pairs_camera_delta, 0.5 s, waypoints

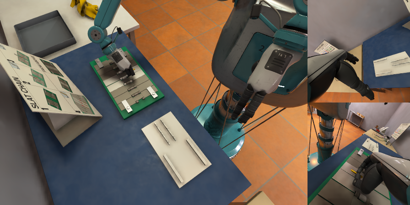R -109 -142 852, 26 38 89, 54 70 -46, 0, tips 18 37 106, 19 52 108, 7 44 63. L 224 -12 438, 2 49 87, 50 -76 42, 96, tips 15 12 123, 21 -106 124, 4 -106 125. Base. Camera 702, -2 -49 -87

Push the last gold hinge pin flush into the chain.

R: position x=-16 y=-21 z=+35 rotation rx=-1.0 ry=-1.5 rz=+1.4 thumb thumb_x=+0 thumb_y=+5 thumb_z=-2 index index_x=+1 index_y=-6 index_z=-3 middle middle_x=+0 middle_y=+0 middle_z=+0 | L: position x=+0 y=+0 z=+0 | base forward=+0 left=+0 turn_left=+0.0
